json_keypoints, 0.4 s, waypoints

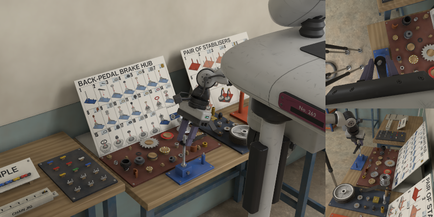R 605 10 138, -4 41 -91, 99 10 0, 33. Camera -442 791 948, 74 -49 -47, -55 -84 1
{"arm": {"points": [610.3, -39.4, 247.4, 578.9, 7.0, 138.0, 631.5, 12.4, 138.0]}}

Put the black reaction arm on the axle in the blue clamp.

{"arm": {"points": [609.9, -40.0, 191.7, 582.2, 6.5, 82.2, 627.4, 11.2, 82.2]}}
